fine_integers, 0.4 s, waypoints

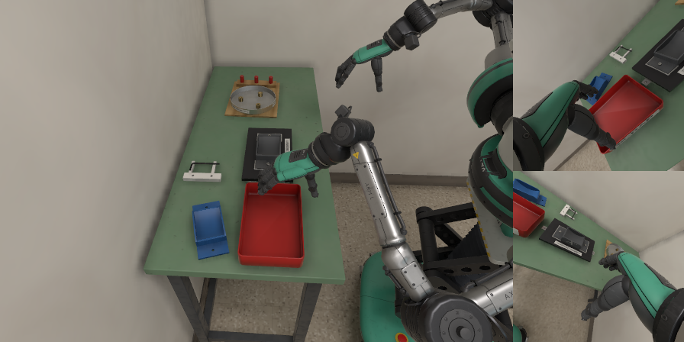R 431 -236 238, 0 0 -100, 100 0 0, 96, tips 15 -12 123, 21 106 124, 4 106 125, -13 107 122, -28 104 102. L 561 158 172, 0 0 -100, -100 0 0, 96, tips 15 12 123, 21 -106 124, 4 -106 125, -12 -107 122, -28 -104 102. Base. Camera 502 625 695, 20 -68 -71, -96 -27 -2
43103,-23553,23847,22191,22193,11,9600,1492,-1202,12307,2112,10562,12425,393,10631,12533,-1256,10666,12164,-2816,10434,10224,56068,15822,17174,-22210,22207,-42,9600,1511,1200,12309,2108,-10567,12423,401,-10620,12530,-1250,-10690,12154,-2810,-10443,10219,0,0,0

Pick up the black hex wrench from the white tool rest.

43330,-23663,23733,22214,22216,-4,9600,1492,-1200,12307,2112,10562,12425,393,10631,12533,-1256,10666,12164,-2816,10434,10224,56315,15716,16997,-22220,22215,1,9600,1511,1200,12309,2108,-10567,12423,401,-10620,12530,-1250,-10690,12154,-2810,-10443,10219,3987,-2093,1033
